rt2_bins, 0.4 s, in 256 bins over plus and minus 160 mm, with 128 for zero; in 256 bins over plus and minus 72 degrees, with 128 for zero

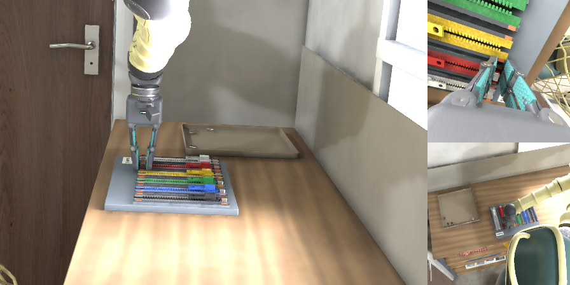R 446 -324 40, 1 0 -100, -84 54 0, 18. Base. Camera -390 -1676 509, 59 77 -26, 80 -59 6

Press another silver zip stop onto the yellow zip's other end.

0 147 140 152 128 128 128 213 128 128 128
